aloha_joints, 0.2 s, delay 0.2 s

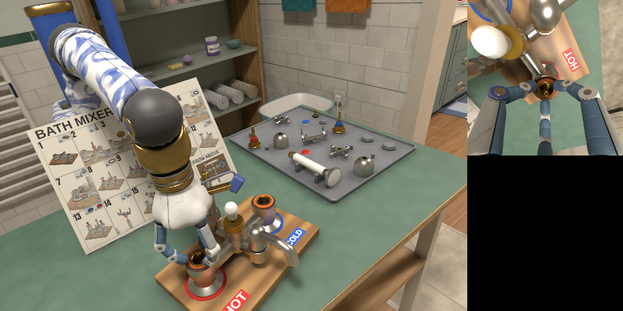R joints 9 72 24 37 -23 72 55, 717 -15 102, 3 2 -100, 64 -77 1, 33, tips 0 -24 147, 21 12 147, -22 13 147. Torso joints 596. Base. Camera 1068 -121 498, -74 43 -52, 57 81 -13
[0.155, 1.255, 0.415, 0.641, -0.393, 1.261, 0.967, 0.23, 0.000, -0.024, 0.147, 0.021, 0.012, 0.147, -0.022, 0.013, 0.147, 0.596, 0.000, 0.000, 0.000]

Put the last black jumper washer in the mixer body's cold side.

[0.144, 1.213, 0.415, 0.644, -0.384, 1.299, 0.977, 0.23, 0.000, -0.024, 0.146, 0.021, 0.012, 0.147, -0.021, 0.013, 0.147, 0.596, 0.000, 0.000, 0.000]
